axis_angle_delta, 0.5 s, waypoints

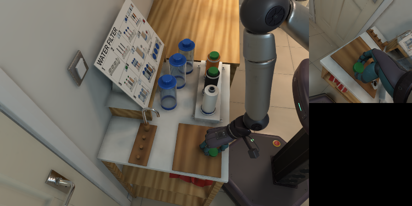R 395 187 25, 0 0 -100, 97 26 0, 32, tips 16 24 124, 24 71 125, 6 70 125, -10 40 63, -21 40 56. Base. Camera 484 546 868, 19 -54 -82, -98 -20 -9

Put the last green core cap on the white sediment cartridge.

position: 0.5 -2.7 8.4; rotation: 0.12 -0.73 -0.68 2.1; gripper: 1.7; thumb: 0.1 1.9 -0.5; index: -0.2 -1.1 -0.2; middle: 0.0 -1.0 -0.3; ring: 0.0 0.1 -0.6; little: 0.0 0.1 -0.4
base: 0.0 0.0 0.0
